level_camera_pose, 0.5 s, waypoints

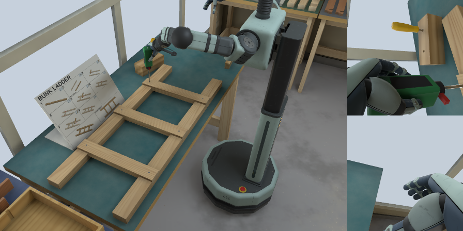R 236 865 2019, -37 89 -28, -61 0 79, 78, tips 12 -6 104, 18 84 105, 3 84 106, -10 85 103. L -136 892 1456, -47 88 -3, 17 6 -98, 36, tips 12 -20 105, 21 -68 106, 3 -68 107, -12 -94 100. Base. Camera 1102, 0 67 74, 100 0 0
R559716755463589472439500579078t500500500i500500500m500500500r500500500 L466723614453588497517506402036t500500500i500500500m500500500r500500500 B500500500

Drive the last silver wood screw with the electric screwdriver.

Rt500499500 L466726614453588497516505402021t505462483i499518497m501513497r501501501
